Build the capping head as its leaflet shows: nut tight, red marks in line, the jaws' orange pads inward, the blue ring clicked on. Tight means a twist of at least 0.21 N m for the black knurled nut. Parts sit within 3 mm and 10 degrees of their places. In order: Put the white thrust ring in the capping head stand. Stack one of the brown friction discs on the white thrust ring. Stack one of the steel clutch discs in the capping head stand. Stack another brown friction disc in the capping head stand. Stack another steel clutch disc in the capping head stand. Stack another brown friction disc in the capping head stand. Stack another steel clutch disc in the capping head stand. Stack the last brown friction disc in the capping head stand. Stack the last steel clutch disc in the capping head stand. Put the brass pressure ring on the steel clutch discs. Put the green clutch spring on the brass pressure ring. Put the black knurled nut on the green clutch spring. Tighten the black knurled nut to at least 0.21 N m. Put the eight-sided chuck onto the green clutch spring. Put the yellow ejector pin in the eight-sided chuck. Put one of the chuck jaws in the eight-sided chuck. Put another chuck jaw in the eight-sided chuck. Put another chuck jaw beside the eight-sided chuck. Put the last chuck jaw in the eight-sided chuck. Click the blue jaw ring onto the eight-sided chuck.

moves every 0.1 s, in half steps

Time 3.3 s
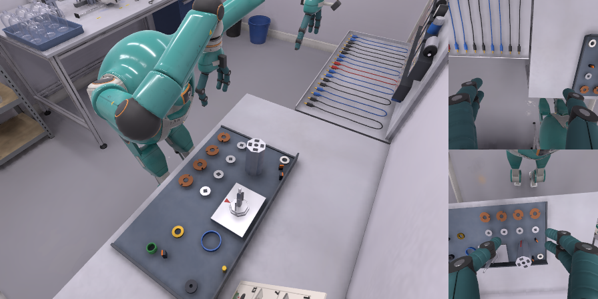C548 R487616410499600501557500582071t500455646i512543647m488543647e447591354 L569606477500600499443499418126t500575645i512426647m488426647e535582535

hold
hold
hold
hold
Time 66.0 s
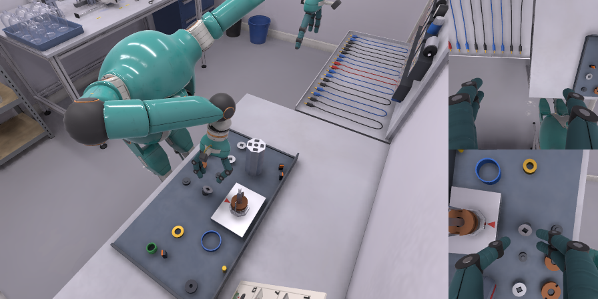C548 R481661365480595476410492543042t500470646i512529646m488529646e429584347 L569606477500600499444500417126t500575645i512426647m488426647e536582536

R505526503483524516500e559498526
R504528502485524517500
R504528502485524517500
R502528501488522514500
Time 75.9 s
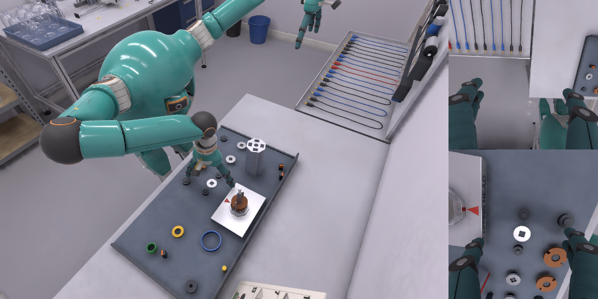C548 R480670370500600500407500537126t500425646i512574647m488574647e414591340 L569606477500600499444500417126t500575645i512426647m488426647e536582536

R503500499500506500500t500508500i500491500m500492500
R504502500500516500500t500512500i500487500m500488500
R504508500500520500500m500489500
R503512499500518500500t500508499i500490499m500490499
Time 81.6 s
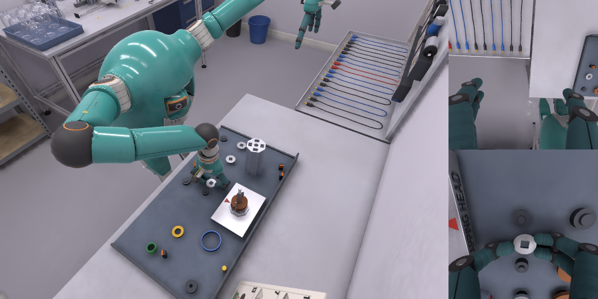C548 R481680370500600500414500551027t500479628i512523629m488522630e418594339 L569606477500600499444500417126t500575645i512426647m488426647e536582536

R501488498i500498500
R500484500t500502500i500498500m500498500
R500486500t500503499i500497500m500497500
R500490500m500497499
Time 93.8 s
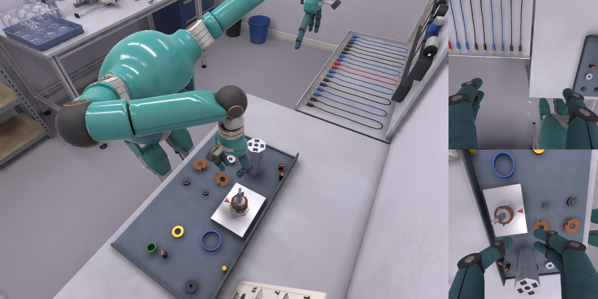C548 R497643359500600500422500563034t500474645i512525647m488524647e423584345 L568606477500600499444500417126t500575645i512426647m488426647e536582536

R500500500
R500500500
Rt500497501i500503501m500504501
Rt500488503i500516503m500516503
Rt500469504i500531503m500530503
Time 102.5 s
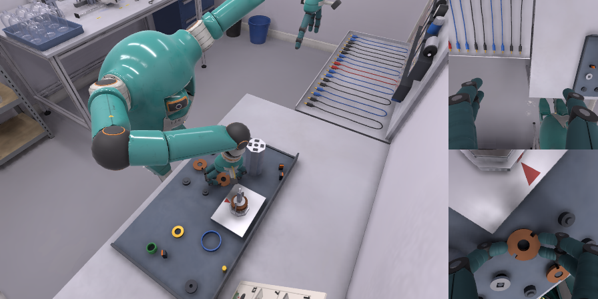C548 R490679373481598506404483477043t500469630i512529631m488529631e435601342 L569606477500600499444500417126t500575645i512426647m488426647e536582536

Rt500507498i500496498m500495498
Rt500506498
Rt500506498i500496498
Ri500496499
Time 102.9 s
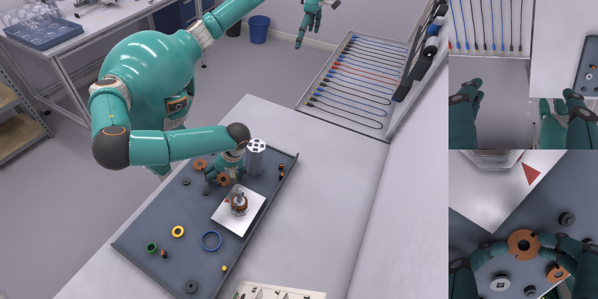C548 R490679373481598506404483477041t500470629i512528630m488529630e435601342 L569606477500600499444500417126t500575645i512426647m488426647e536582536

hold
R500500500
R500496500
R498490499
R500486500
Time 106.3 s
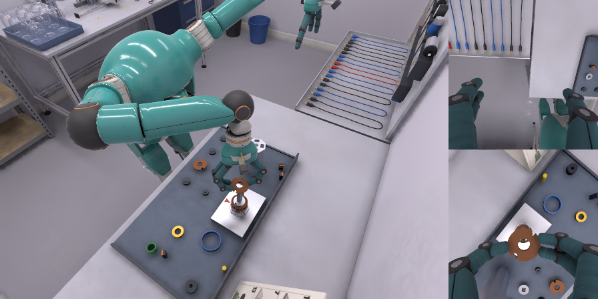C548 R502645345502597476401499486041t500471629i512528630m488529630e427586345 L569606477500600499444500417126t500575645i512426647m488426647e536582536

R502506501
R503516499
R503528499
R500536500499500502500
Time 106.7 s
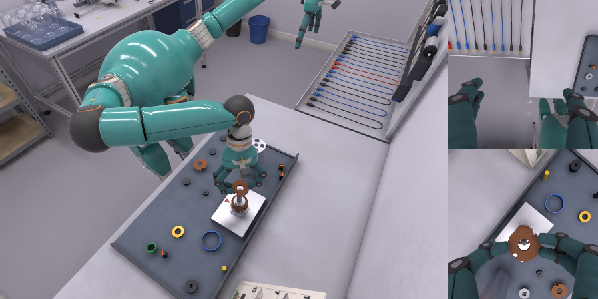C548 R503649345502597476401498486041t500471629i512528630m488529630e428588345 L569606477500600499444500417126t500575645i512426647m488426647e536582536

R500534500497500501500
R500530500497500501500
R500526500
R500526500499500502500
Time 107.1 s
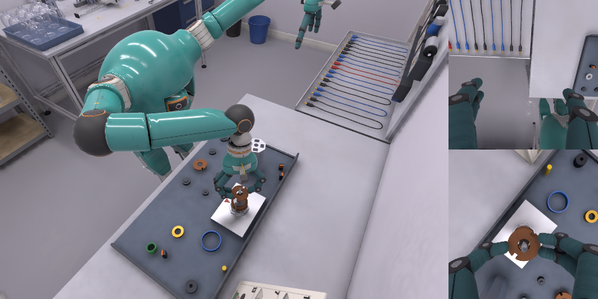C548 R503656345501597474401497486041t500471629i512528630m488529630e429590344 L569606477500600499444500417126t500575645i512426647m488426647e536582536

R500526500
R500526500499500502500
R500526500
R500528500
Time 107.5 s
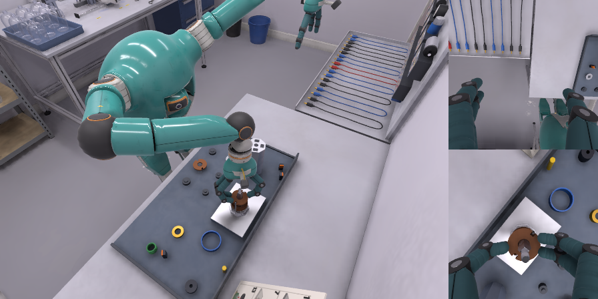C548 R503662345500596474401496486041t500471629i512528630m488529630e430593344 L569606477500600499444500417126t500575645i512426647m488426647e536582536

R500524500
R500516500
R500508500497500501500
hold
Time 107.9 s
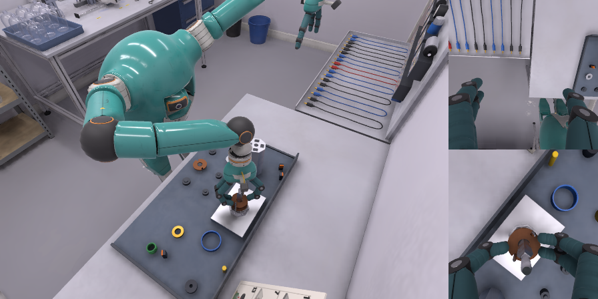C548 R503665345500596473401496486041t500471629i512528630m488529630e431594343 L569606477500600499444500417126t500575645i512426647m488426647e536582536

hold
R500500500
hold
Rt500501504i500499503m500498503
Rt500487514i500517514m500516514
Rt500469517i500535517m500534517
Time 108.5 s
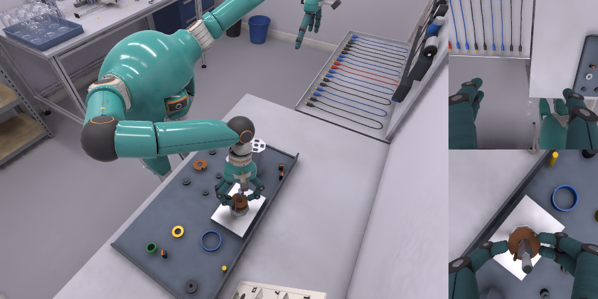C548 R503665345500596473401496486047t500468635i512532636m488532636e431594343 L568606478500600499444500417126t500575645i512426647m488426647e536582536

Rt500459511i500542511m500540511
Ri500528503m500526503
Rt500486499
Rt500493498i500504499m500505499
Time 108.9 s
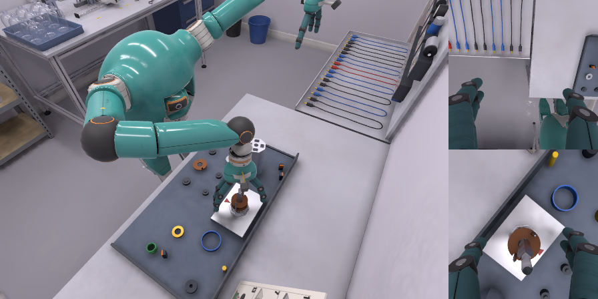C548 R503665345500596473401496486126t500428646i512573647m488571647e431594343 L569606477500600499444500417126t500575645i512426647m488426647e536582536

Rt500496499
R500498500t500503500i500496500m500496500
R500488500t500513500i500488500m500488500e496490503
R499474502i500488500m500488500e497484505
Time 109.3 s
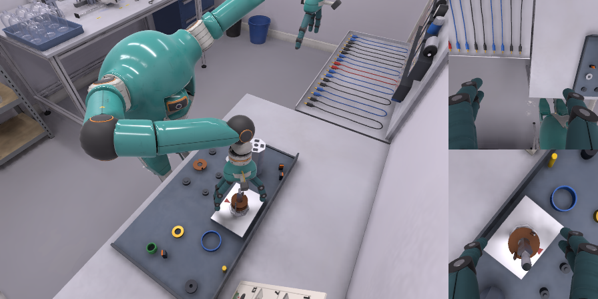C548 R503663345500596473401496486113t500434646i512565647m488564647e431593343 L569606477500600499444500417126t500575645i512426647m488426647e536582536

R501452507t500510499i500489499m500489499e495480506
R502432514t500506500i500489500m500489500e496470512
R502420530t500505500i500489500m500489500
R505422550502498501500t500505500i500488500m500488500
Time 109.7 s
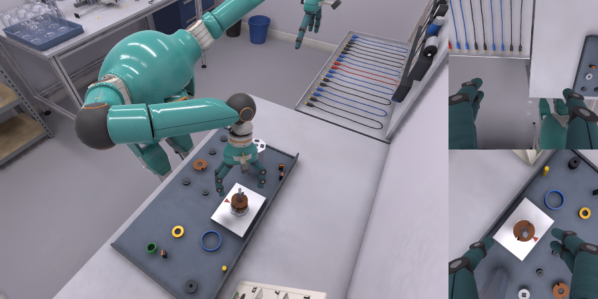C548 R503648350500596473401496486092t500443646i512552647m488551647e431587346 L568606477500600499444500417126t500575645i512426647m488426647e536582536

R508436572504490500500t500506500i500489500m500488500
R507456585504482500500t500508500i500488500m500488500
R507476594506472501500t500509500i500488500m500488500
R508488597510466503500t500509500i500488500m500488500
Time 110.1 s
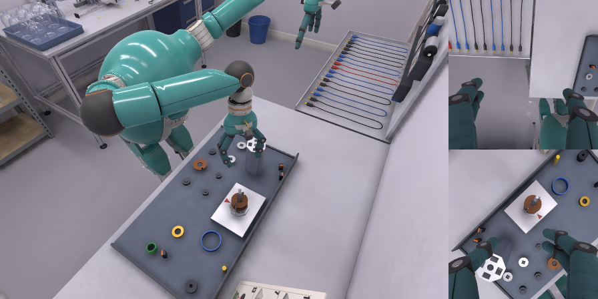C548 R505640369504597477405496469068t500452646i512538647m488537647e434582350 L568606477500600499444500417126t500575645i512426647m488426647e536582536

R507496599512462504500t500509500i500489500m500494500e524488519
R508502597512458504500t500509500i500495500m500495500
R510508598512454504500t500511500i500496500m500496500
R509518595512454504500t500508500i500499500m500499500
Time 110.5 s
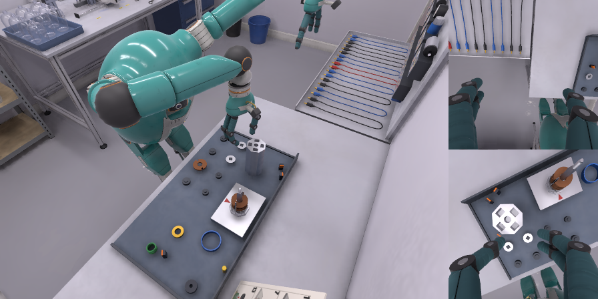C548 R507641391507599487420497440050t500464646i512530647m488530647e441581354 L568606477500600499444500417126t500575645i512426647m488426647e536582536

R507534590512456506500t500503499i500495499m500496499
R508552581511456508500t500503500i500499500m500499500
R507570565510456507500t500502500i500499500m500498500
R505580546508460506500t500506499i500497499m500497499e537538508
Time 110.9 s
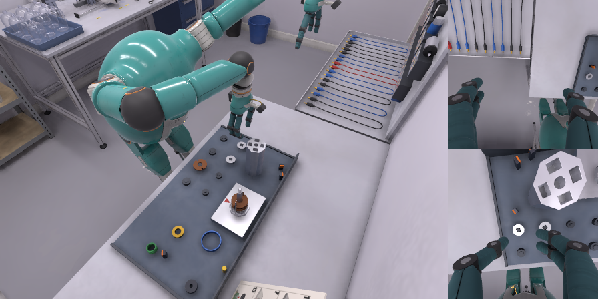C548 R508653407503600496444499417044t500467646i512528647m488529647e450587358 L569606478500600499444500417126t500575645i512426647m488426647e536582536

R503584529506468505500t500501500i500499500m500499500
R503576515504474505500t500502500i500501500m500501500
R502558505504482505500
R500536500504490502500
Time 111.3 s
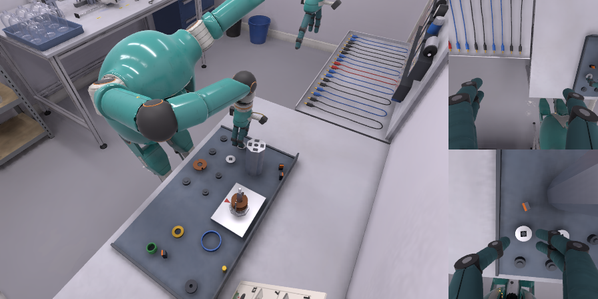C548 R508668410500600500459500409041t500470645i512528646m488528646e456596358 L569606477500600499444500417126t500575645i512426647m488426647e536582536

R500516500
hold
hold
hold
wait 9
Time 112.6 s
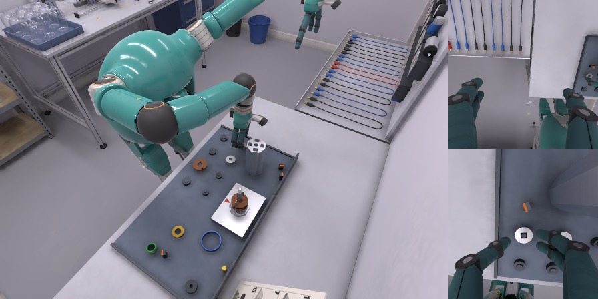C548 R508669410500600500460500408042t500470645i512528646m488529646e456597358 L569606477500600499444500417126t500575645i512426647m488426647e536582536

R500506500
R497512501
R497520501497500501500
R499526502
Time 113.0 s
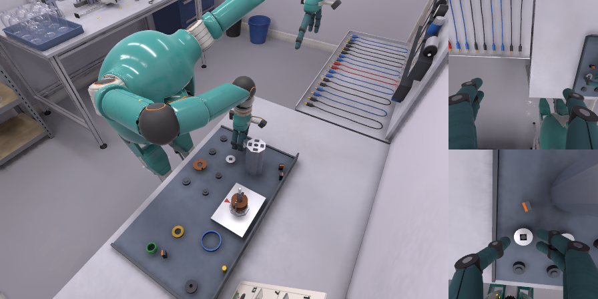C548 R508672410500600499460499408042t500470645i512528646m488529646e457598358 L568606477500600499444500417126t500575645i512426647m488426647e536582536

R499524502
R500516500
hold
R500502500
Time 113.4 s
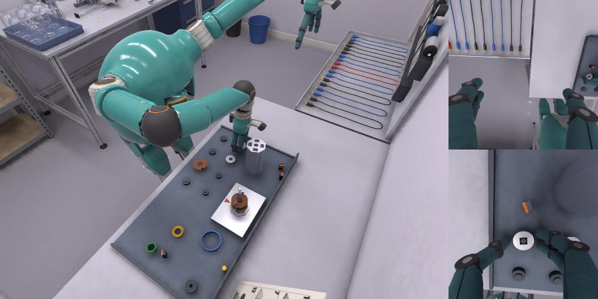C548 R508675410500600499460499408042t500470645i512528646m488529646e458600358 L569606477500600499444500417126t500575645i512426647m488426647e536582536

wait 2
Rt500508500i500492500m500492500
Rt500501500i500499500m500499500
Rt500506498i500496499m500496499
Rt500505500i500495500m500496500
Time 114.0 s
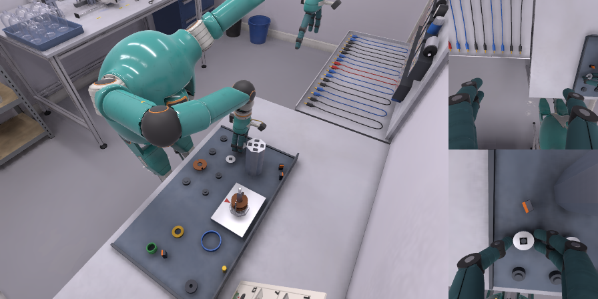C548 R508675410500600499460499408033t500475645i512525646m488525646e458600358 L569606477500600499444500417126t500575645i512426647m488426647e536582536

Rt500504500i500496500
Rt500500501i500496501
Rt500501500i500499500m500499500
Rt500507498i500496499m500496499
Rt500512496i500492497m500493498
Rt500513495i500491497m500492497
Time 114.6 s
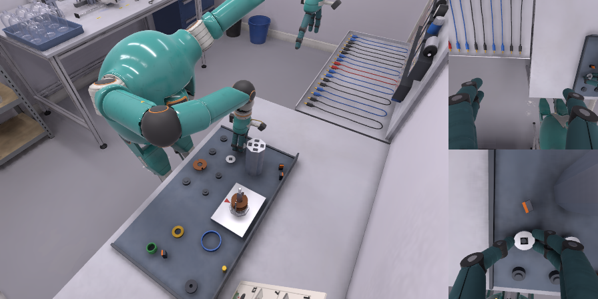C548 R508675410500600499460499408027t500478645i512522646m488522646e458600358 L569606477500600499444500417126t500575645i512426647m488426647e536582536

Rt500513496i500490497m500490497
Rt500512496
hold
hold
R500496500
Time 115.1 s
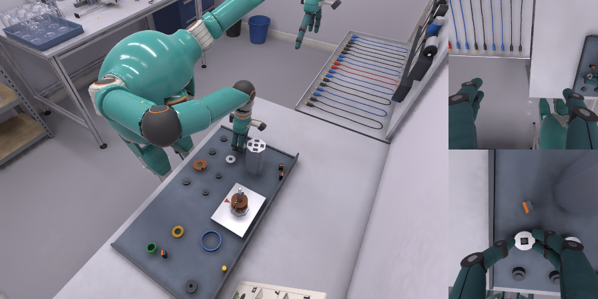C548 R508675410500600499460499408026t500478645i512521646m488522646e458600358 L569606477500600499444500417126t500575645i512426647m488426647e536582536

R500494500
R500492500
R500492500
hold
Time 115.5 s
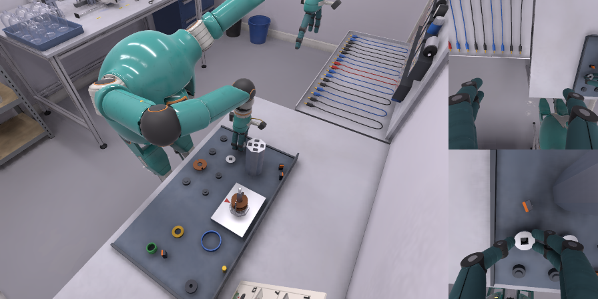C548 R508674410500600499460499408026t500479645i512521646m488522646e457599358 L569606477500600499444500417126t500575645i512426647m488426647e536582536

hold
hold
R500486500
R500470500500502500500
R500444500500514500500
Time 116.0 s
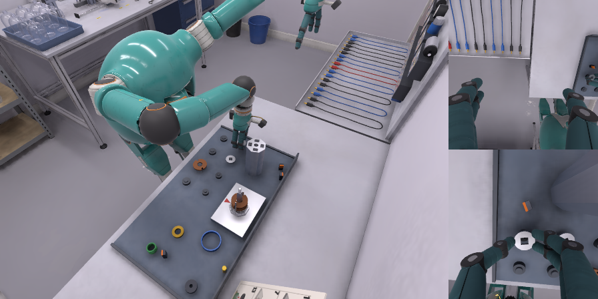C548 R508670410500600499459499409026t500479645i512521646m488522646e457598358 L569606477500600499444500417126t500575645i512426647m488426647e536582536

R498422499500528500500e483452507
R499404493500540500500e474440507
R499402481502550501500
R497410458502558501500
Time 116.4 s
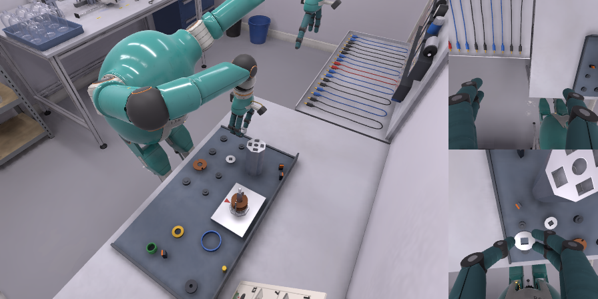C548 R508651408500600500435500424026t500479645i512521646m488522646e452587359 L569606478500600499444499417126t500575645i512426647m488426647e536582536

R493428435500562500500
R493450415500566500500
R491474405500566500500
R491492401502566501500
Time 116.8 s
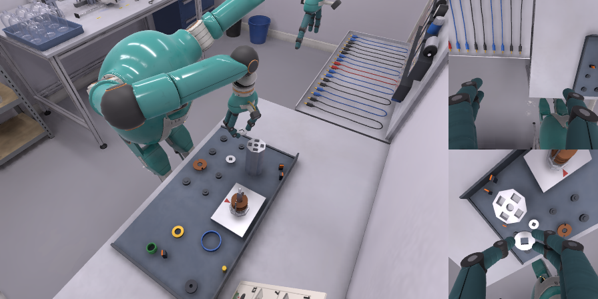C548 R506640391500600500407500463026t500479645i512521646m488522646e441583354 L568606477500600499444499417126t500575645i512426647m488426647e536582536

R492498399500566500500e457500475
R492500399499566502500e458498481
R491498396500566500500
R491500396500562500500
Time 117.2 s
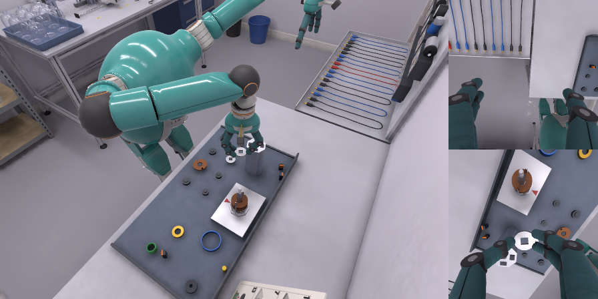C548 R504639369500600500401500513026t500479645i512521646m488522646e432583349 L569606478500600499444500417126t500575645i512426647m488426647e536582536

R492500394500558500500
R491504401500552500500
R492508417497540501500
R495516445497528501500
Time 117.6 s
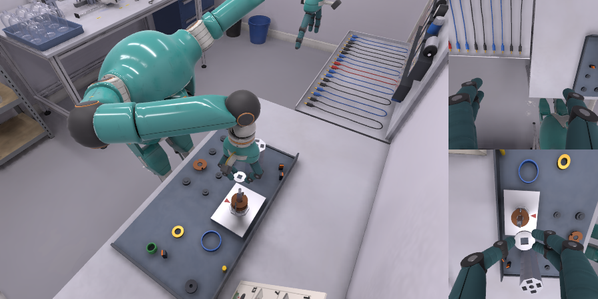C548 R502640348500600500413500550026t500479645i512521646m488522646e428586345 L568606477500600499444500417126t500575645i512426647m488426647e536582536

R499520477498514499500
R499514493500506500500
R500506500500502500500
hold
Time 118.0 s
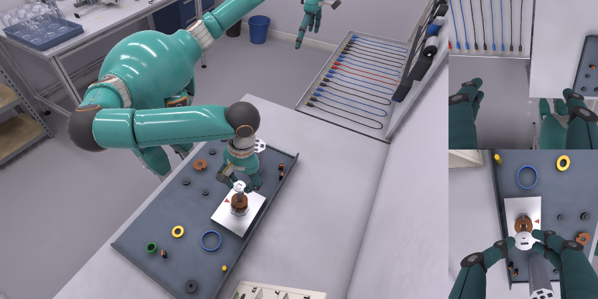C548 R502643345500600500417500556026t500479645i512521646m488522646e427587345 L569606477500600499444500417126t500575645i512426647m488426647e536582536

R500500500
hold
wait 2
R502504501
R503512499
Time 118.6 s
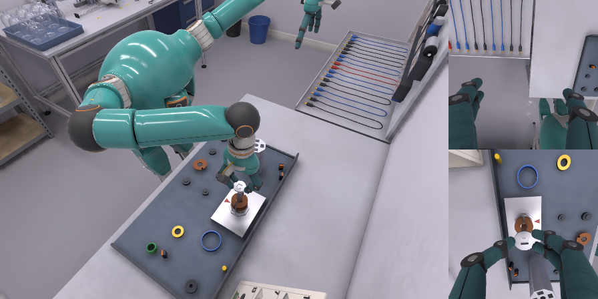C548 R503644345500600500417500556026t500479645i512521646m488522646e427588345 L569606477500600499444500417126t500575645i512426647m488426647e536582536

R503524499
R500532500499500502500e503504499
R500532500
R502524501
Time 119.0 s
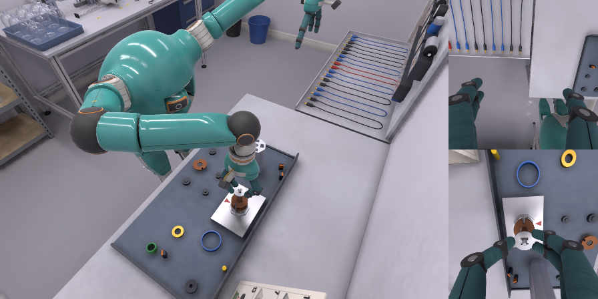C548 R503650345499600500417500556026t500479645i512521646m488522646e428589344 L569606477500600499444500417126t500575645i512426647m488426647e536582536

R500524500
R500524500499498502500
R500528500
R500532500
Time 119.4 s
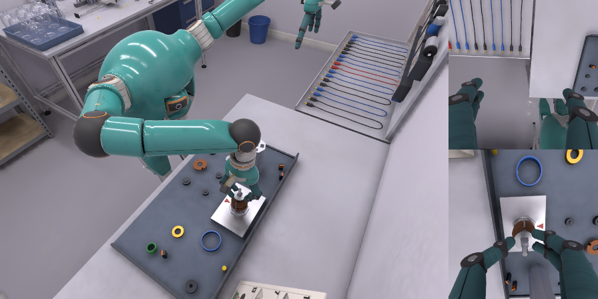C548 R503656345498600499416499555026t500479645i512521646m488522646e429591344 L569606477500600499444500417126t500575645i512426647m488426647e536582536

R500526500
R500516500
R500508500
hold
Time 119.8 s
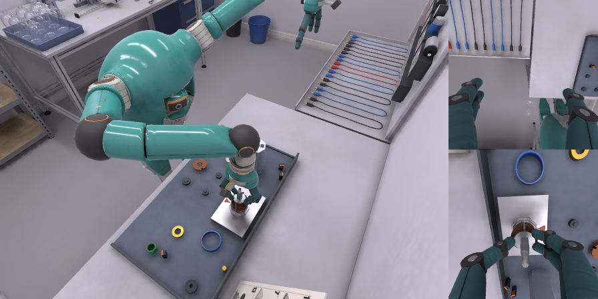C548 R503659345498600499417499555026t500479645i512521646m488522646e429592343 L569606477500600499444500417126t500575645i512426647m488426647e536582536

hold
Rt500509497i500492498m500493498
Rt500503499i500497499m500498499
Rt500499500i500501500m500501500
Rt500498500i500502500m500502500
Rt500497500i500503500m500503500
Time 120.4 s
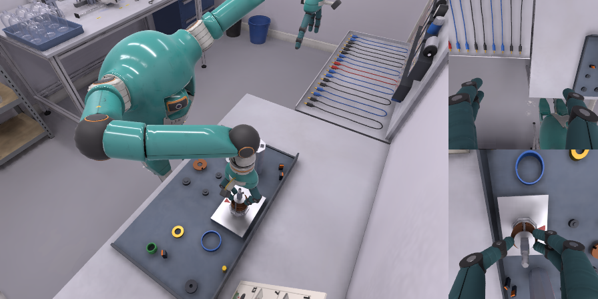C548 R503659345498600499417499555030t500476645i512523647m488524646e429592343 L569606477500600499444500417126t500575645i512426647m488426647e536582536

Rt500497500i500504500m500504500
Rt500497500m500503500
Rt500497500
hold
Ri500501500
Rm500501500
Rt500499500
hold
